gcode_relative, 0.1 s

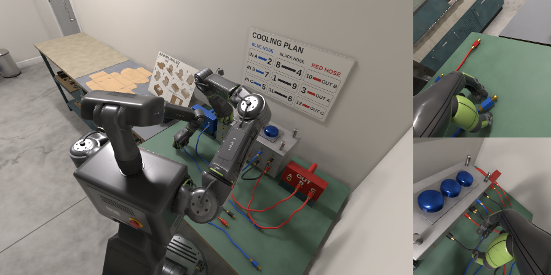R 503 -100 278, 15 12 -98, -17 -98 -14, 30, tips 15 24 124, 24 69 125, 6 69 125, -10 41 66, -22 39 60. L 492 122 15, 9 1 -100, 73 -68 6, 30, tips 15 -24 124, 23 -69 125, 6 -69 124, -10 -40 66, -21 -39 59. Base. Camera -246 -342 922, 66 28 -70, 41 -91 2

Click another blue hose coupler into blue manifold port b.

T1 G91 G1 X0.0 Y0.0 Z0.0 A0.0 B0.0 C0.0 S29.9
T2 G91 G1 X0.2 Y0.2 Z-0.5 A0.0 B0.0 C0.0 S30.6
